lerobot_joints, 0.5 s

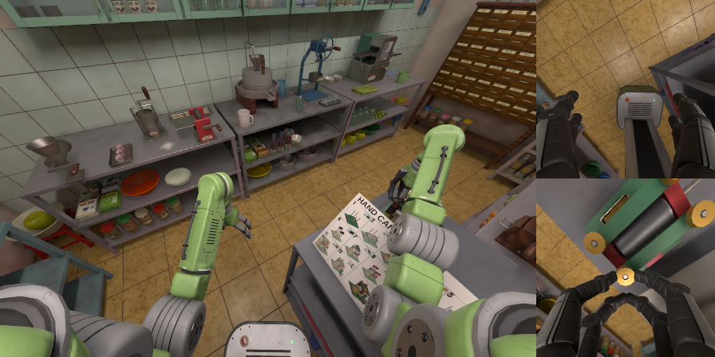R joints 32 26 64 24 63 -151 -142, 536 -482 175, 0 0 -100, -99 12 0, 18, tips 18 -17 145, 18 17 145, -18 5 146, -18 -4 146. L joints -8 -35 90 59 116 152 -146, 435 148 88, 0 0 -100, 0 -100 0, 126, tips 18 74 147, 18 -74 147, -18 -74 147, -18 74 147. Torso joints 685. Base. Camera 114 -1 713, 69 1 -72, 1 -100 0
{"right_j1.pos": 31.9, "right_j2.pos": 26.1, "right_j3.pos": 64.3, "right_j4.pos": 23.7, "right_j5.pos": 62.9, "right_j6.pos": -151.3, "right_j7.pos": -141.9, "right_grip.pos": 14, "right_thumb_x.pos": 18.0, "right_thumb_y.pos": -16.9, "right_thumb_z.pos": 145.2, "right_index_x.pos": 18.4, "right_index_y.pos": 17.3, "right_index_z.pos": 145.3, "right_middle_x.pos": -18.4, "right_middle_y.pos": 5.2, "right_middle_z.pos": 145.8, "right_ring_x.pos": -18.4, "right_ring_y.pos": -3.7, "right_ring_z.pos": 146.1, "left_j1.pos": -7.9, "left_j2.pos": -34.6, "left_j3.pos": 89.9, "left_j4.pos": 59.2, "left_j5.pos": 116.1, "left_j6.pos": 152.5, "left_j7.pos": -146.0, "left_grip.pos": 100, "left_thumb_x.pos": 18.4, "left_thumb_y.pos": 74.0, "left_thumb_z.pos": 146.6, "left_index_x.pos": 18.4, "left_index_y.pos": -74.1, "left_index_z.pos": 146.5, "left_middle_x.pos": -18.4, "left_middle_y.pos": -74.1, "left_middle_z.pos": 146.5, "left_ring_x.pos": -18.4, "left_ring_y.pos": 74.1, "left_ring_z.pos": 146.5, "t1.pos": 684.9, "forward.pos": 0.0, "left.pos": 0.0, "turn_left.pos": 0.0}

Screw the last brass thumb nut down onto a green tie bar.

{"right_j1.pos": 32.1, "right_j2.pos": 32.6, "right_j3.pos": 63.5, "right_j4.pos": 13.1, "right_j5.pos": 54.4, "right_j6.pos": -140.8, "right_j7.pos": -86.9, "right_grip.pos": 3, "right_thumb_x.pos": 18.2, "right_thumb_y.pos": 13.6, "right_thumb_z.pos": 127.8, "right_index_x.pos": 18.4, "right_index_y.pos": -24.7, "right_index_z.pos": 116.8, "right_middle_x.pos": -18.4, "right_middle_y.pos": -37.5, "right_middle_z.pos": 110.4, "right_ring_x.pos": -18.4, "right_ring_y.pos": 38.7, "right_ring_z.pos": 109.6, "left_j1.pos": -7.9, "left_j2.pos": -34.8, "left_j3.pos": 90.1, "left_j4.pos": 59.2, "left_j5.pos": 116.0, "left_j6.pos": 152.6, "left_j7.pos": -146.1, "left_grip.pos": 100, "left_thumb_x.pos": 18.4, "left_thumb_y.pos": 74.0, "left_thumb_z.pos": 146.6, "left_index_x.pos": 18.4, "left_index_y.pos": -74.1, "left_index_z.pos": 146.5, "left_middle_x.pos": -18.4, "left_middle_y.pos": -74.1, "left_middle_z.pos": 146.5, "left_ring_x.pos": -18.4, "left_ring_y.pos": 74.1, "left_ring_z.pos": 146.5, "t1.pos": 684.2, "forward.pos": 0.0, "left.pos": 0.0, "turn_left.pos": 0.0}
